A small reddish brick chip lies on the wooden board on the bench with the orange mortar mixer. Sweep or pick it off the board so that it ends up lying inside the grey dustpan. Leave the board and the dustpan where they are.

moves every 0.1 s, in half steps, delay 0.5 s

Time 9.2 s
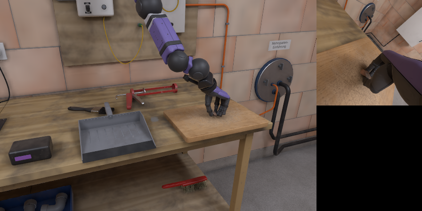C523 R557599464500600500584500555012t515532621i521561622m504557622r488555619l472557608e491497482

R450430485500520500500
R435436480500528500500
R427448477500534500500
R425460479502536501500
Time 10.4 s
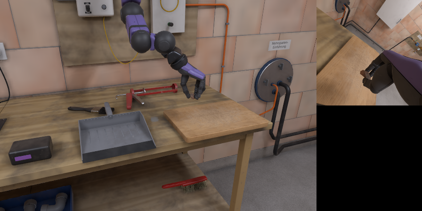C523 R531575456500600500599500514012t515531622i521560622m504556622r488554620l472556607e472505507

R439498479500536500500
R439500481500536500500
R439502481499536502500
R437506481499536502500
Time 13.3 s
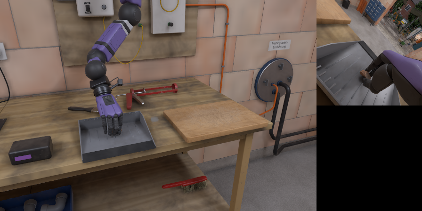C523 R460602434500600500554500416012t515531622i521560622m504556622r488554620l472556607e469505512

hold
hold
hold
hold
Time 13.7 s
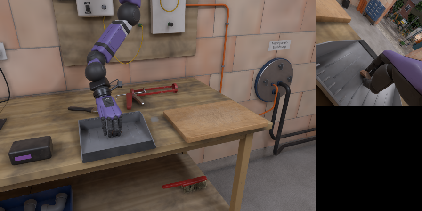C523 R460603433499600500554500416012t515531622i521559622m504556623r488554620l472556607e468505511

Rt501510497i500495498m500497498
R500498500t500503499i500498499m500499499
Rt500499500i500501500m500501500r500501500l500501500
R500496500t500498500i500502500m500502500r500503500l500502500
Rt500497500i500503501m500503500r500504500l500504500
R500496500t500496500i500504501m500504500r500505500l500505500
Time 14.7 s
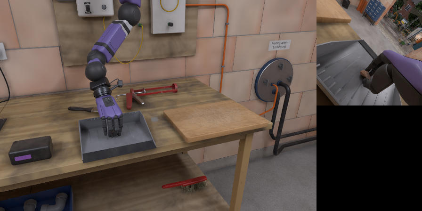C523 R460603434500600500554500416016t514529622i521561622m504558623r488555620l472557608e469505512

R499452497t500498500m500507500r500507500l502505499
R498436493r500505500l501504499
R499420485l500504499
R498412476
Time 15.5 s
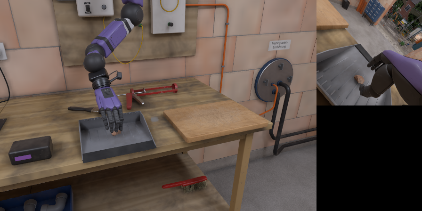C523 R460593433499600500554500416055t515512622i521582623m504582623r488582620l473582606e472505515

R496474469499500497500
R499490489
hold
hold
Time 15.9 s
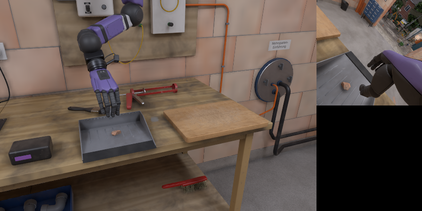C523 R459575426499600500554501416055t515512622i521583623m504583623r488583620l472585606e470505514

hold
hold
hold
hold
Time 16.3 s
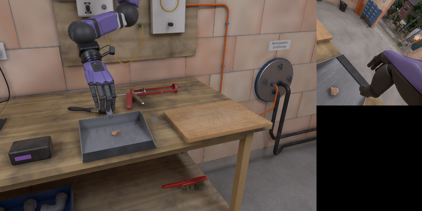C523 R458568420500600500554500416055t515512622i521583623m504583623r488583620l472585606e466505509

hold
hold
hold
hold
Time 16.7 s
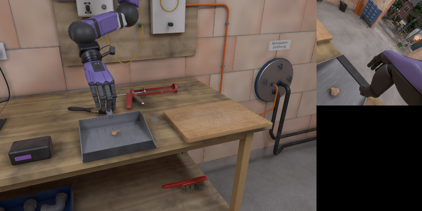C523 R458568420500600500554500416055t515512622i521583623m504583623r488583620l472585606e467505509

hold
hold
hold
hold
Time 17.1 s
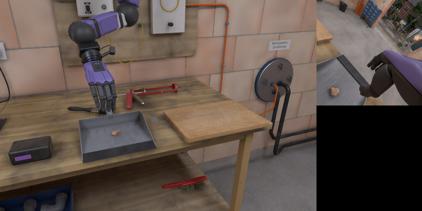C523 R458568420500600500554500416055t515512622i521583623m504583623r488583620l472585606e467505509

done
